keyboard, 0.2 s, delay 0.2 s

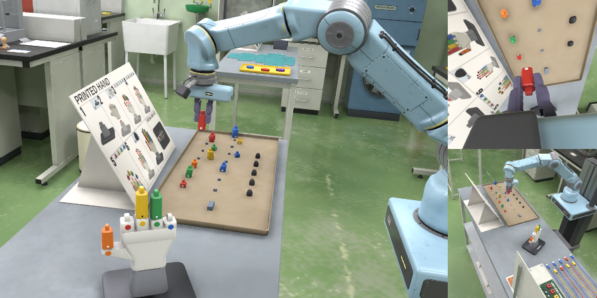R -40 341 1078, -2 100 1, 98 2 -22, 17. Base. Camera 1430, 2 37 93, 100 -7 0

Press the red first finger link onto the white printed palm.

> a12 r18 s47 e13 x17
